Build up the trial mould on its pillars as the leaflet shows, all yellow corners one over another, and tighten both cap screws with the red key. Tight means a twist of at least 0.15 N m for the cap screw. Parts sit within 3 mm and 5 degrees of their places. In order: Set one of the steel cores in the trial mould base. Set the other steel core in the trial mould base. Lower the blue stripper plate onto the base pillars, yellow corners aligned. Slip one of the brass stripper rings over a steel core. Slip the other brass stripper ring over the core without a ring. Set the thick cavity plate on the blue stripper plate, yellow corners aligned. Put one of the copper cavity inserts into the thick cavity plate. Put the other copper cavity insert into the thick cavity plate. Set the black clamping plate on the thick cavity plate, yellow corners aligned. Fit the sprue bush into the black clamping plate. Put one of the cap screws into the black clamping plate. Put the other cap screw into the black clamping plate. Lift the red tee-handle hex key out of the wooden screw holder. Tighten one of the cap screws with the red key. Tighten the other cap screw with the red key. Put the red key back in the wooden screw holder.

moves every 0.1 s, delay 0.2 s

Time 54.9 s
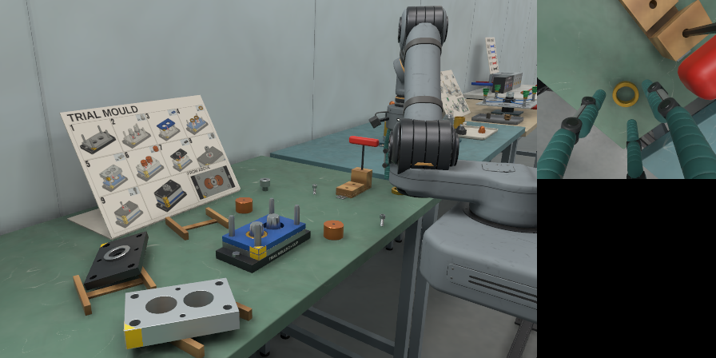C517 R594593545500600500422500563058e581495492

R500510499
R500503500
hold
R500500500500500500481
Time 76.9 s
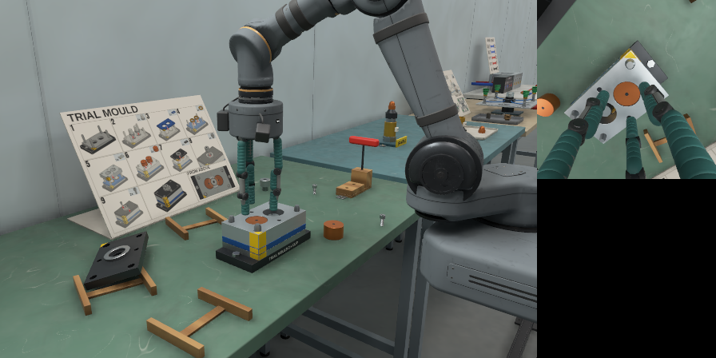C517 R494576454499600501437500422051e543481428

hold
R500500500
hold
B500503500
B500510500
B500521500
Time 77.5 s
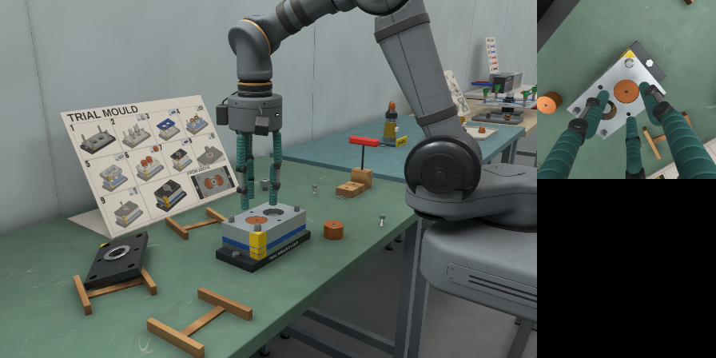C517 R494573454499600501437500422051e544480427

B500532500
B500543500
B500551500
B499557500
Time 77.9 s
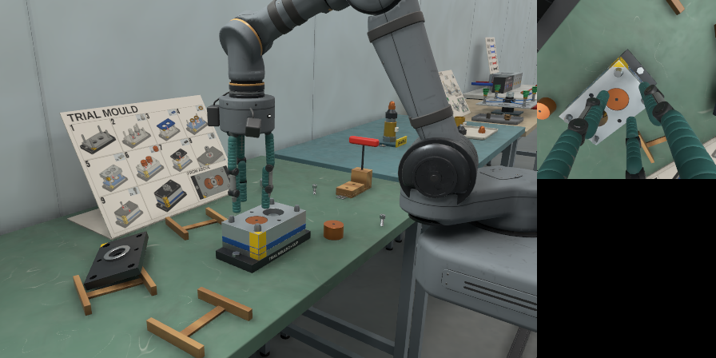C517 R489573448499600501437500422051e539480421

B499562500
B500565500
B500565500
B500564500
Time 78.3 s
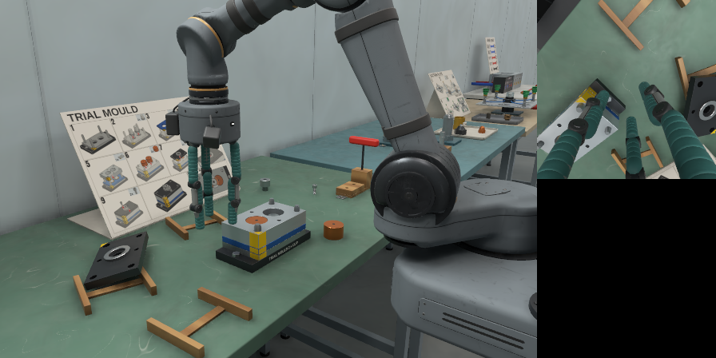C517 R476573431499600501437500422051e524480402

B500561500
B500556500
B500550500
B500542500
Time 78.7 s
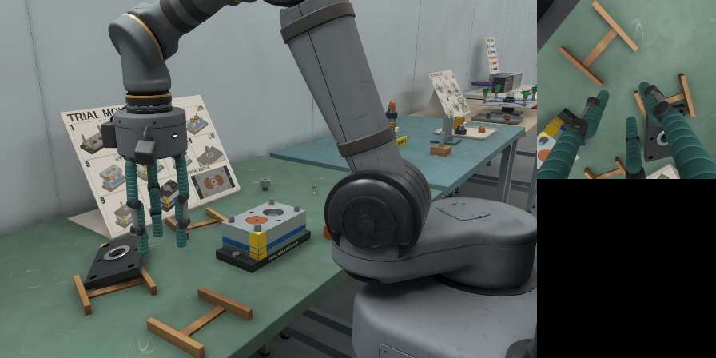C517 R455573406499600501437501422051e506480380

B500532500
B499521500
B500510500
hold
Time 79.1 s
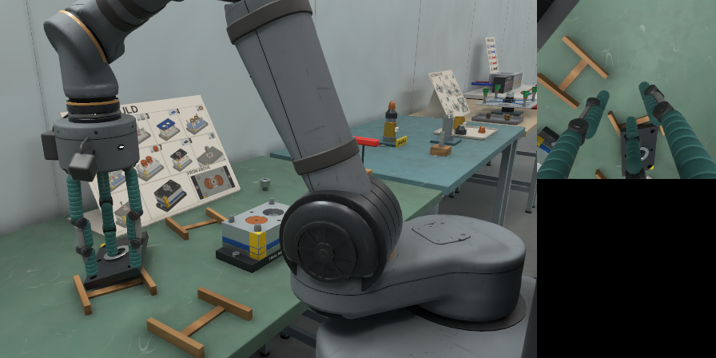C517 R443573391499600502437501422051e494480365

hold
hold
hold
hold
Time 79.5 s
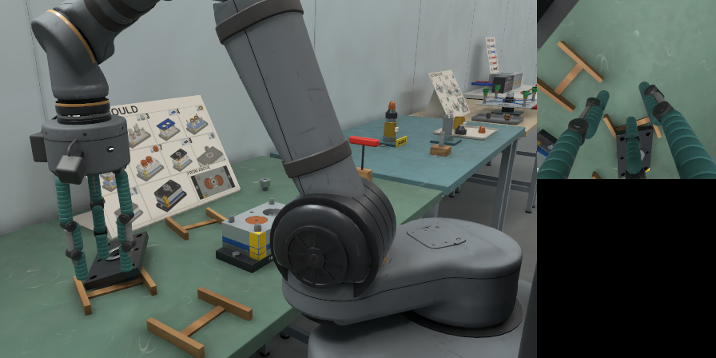C517 R442573390499600501437501422051e492480363

hold
hold
R508493507501500500500
R517487516502500501500
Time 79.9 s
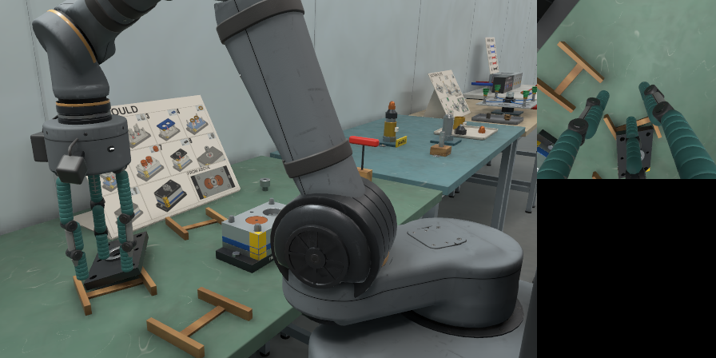C517 R442573390499600501437500422051e492480363

R528487526505499502500
R535489534509498503503
R538492537511498503500
R539494538511498503500
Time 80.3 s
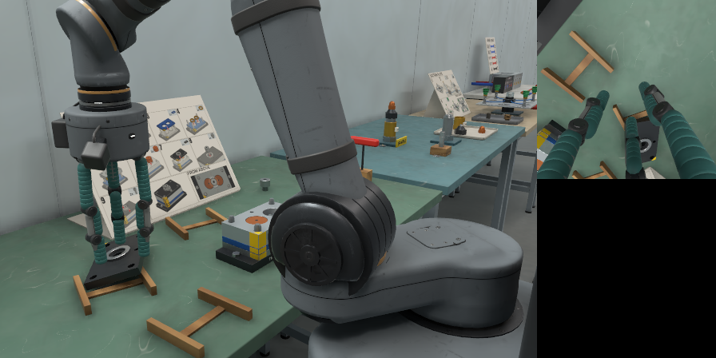C517 R449569396497600505438503422051e499478363

R539496539511498503500
R540497539511498503500
R540498538510498502500
R539498537508498501503e506500492
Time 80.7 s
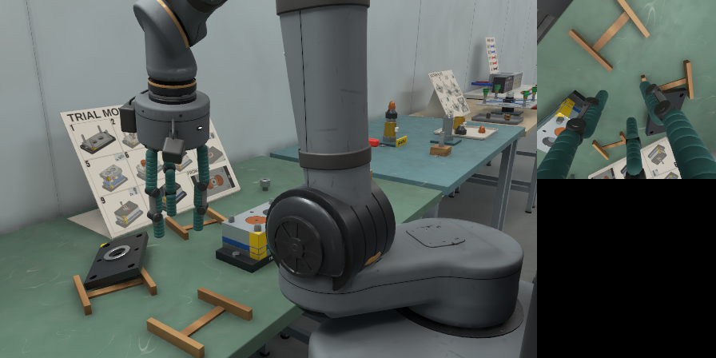C517 R466567412491597521440512421054e513475358

R540500538505498499500e496500500
R541501537502498498504e492500511
R540502538
R540504538500499498500
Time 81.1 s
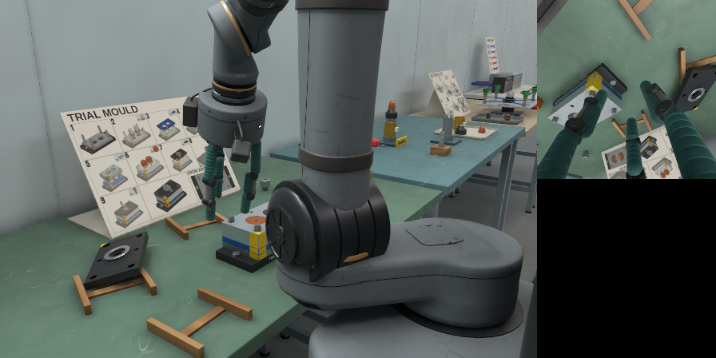C517 R484566428487594532443519420057e516475355

R540505537498498497500
R540506536495498497500
R540507536492498496503
R540509535490498495500
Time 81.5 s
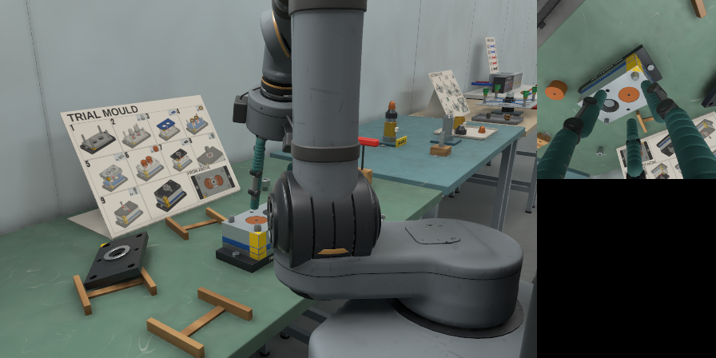C517 R502567444489595530446519418058e514475367

R540512535489498495500
R539515534489498495500
R538520533490499496500
R534524530491499496500
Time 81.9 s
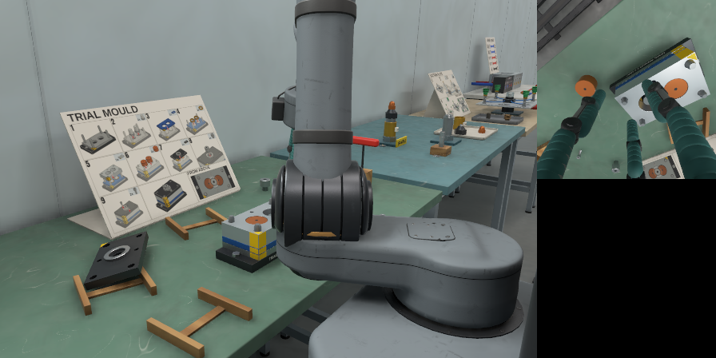C517 R520571459494599515449510414061e518478393

R524527521494499497500
R514526512498499498500
R505515504
R501504500501500500500
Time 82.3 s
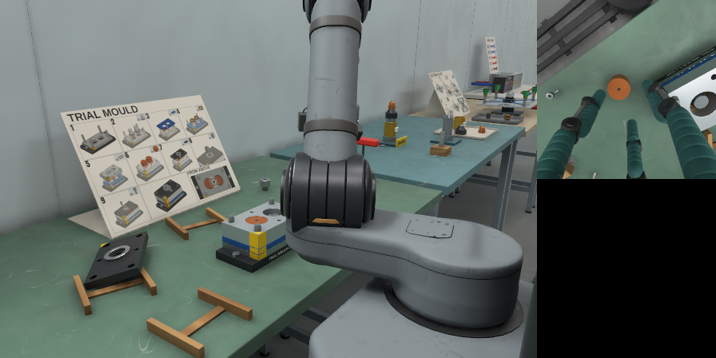C517 R534582472499600500451499413061e525485418

hold
hold
R501510500501500500495
R502519499
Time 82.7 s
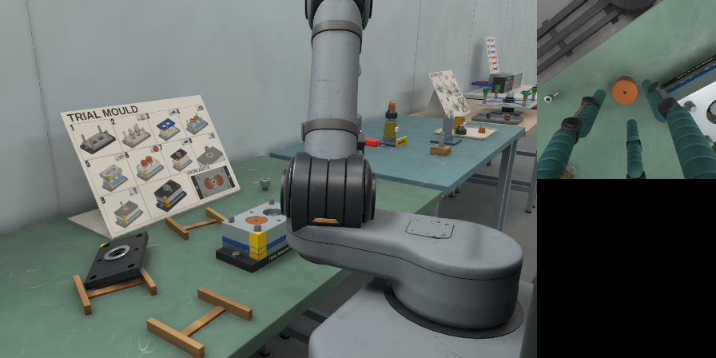C517 R536585473500600499452499412061e526487420

R502521499
R500518500
R500510500501501500500
hold
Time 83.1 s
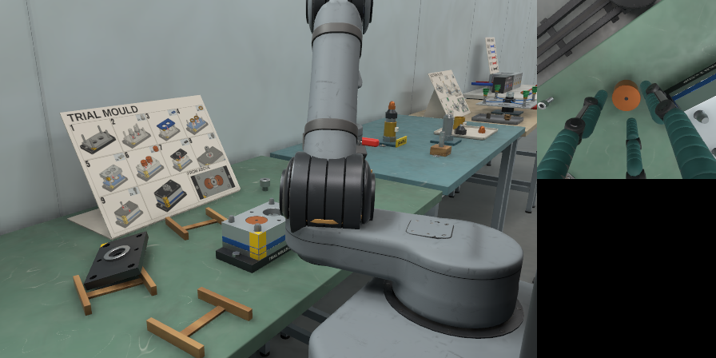C517 R536592472500600500452500412056e527488422

hold
R500500500500500500480
hold
hold
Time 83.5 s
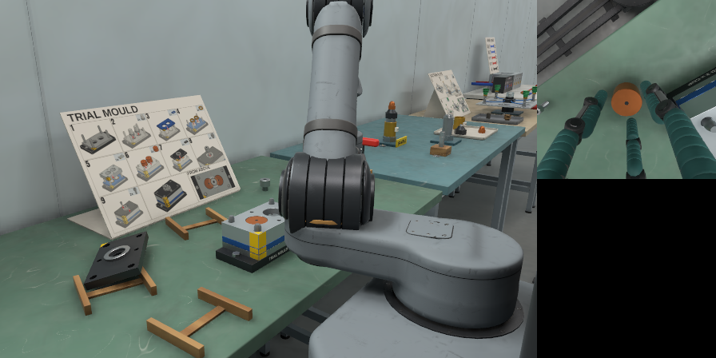C517 R537594472500600501451501413056e527489423

hold
hold
hold
hold
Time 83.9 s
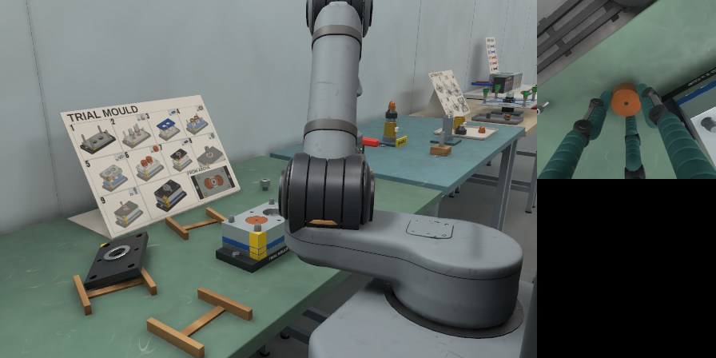C517 R537595472500600501451501413043e527489423

hold
hold
R500500500500500500504
hold
hold
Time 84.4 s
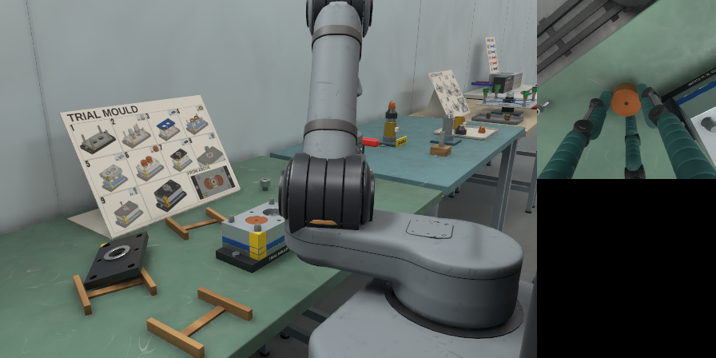C517 R537595472500600501451501413043e527489423

hold
hold
R500491500
R499479500500498500500
R496466500500493500500
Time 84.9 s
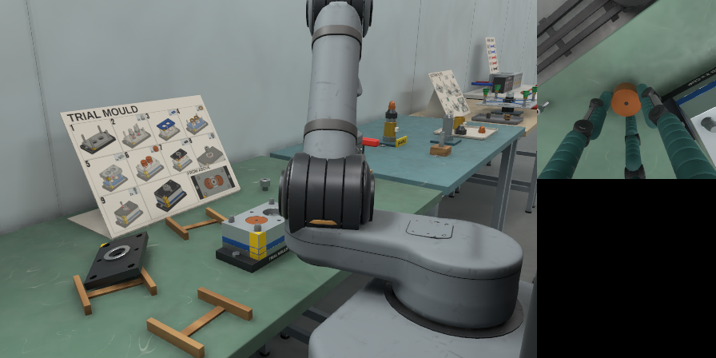C517 R537594472500600501451500413043e527489423

R492457498500489500500
R482456496500486500500
R472460493499484500500
R462472490499483500500
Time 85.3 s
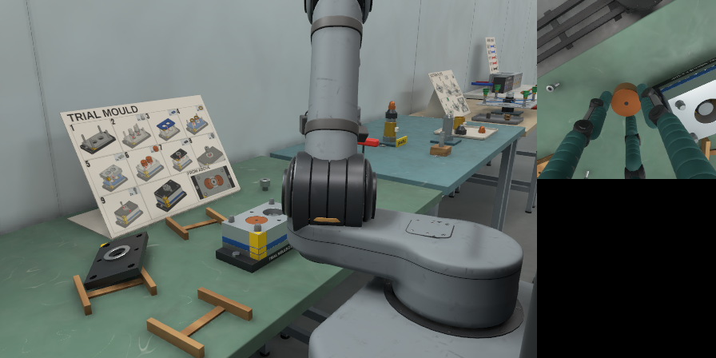C517 R535581472500600501460501409043e525484418

R455484488500484500500
R452498487500484500500
R453508488499484500500
R464514491499488501500
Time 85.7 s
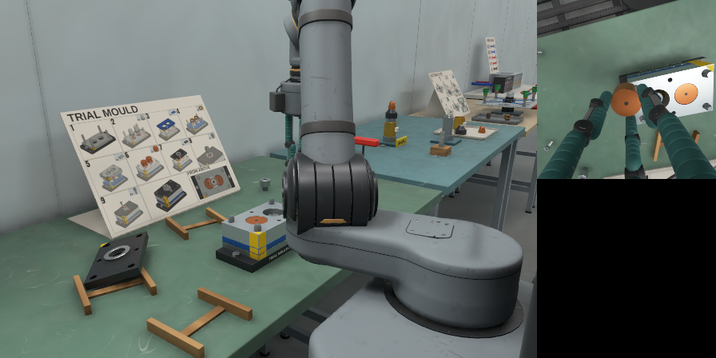C517 R517568468500600501486501401043e519481410

R477515494500494501500
R489508497501497501500
R497502499
hold
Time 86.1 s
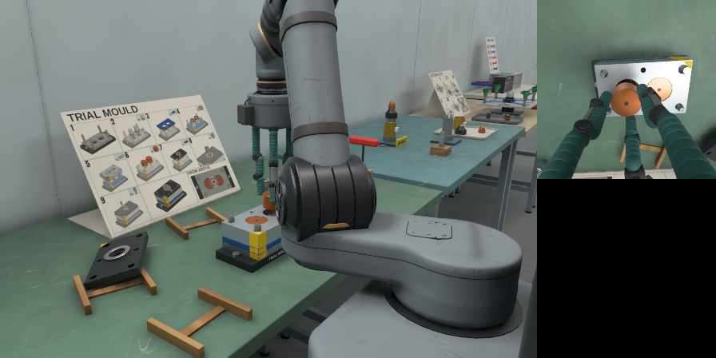C517 R503574464500600500501500400043e512482409

hold
hold
hold
R501504499
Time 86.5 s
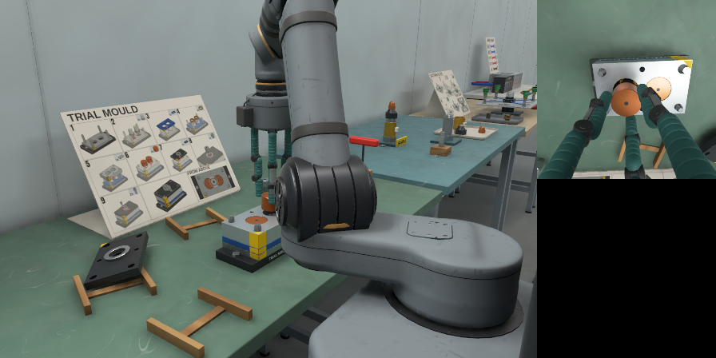C517 R502574464499600500502500400043e512482409

R502509498500500501500
R502511498
R501511499
R501515500
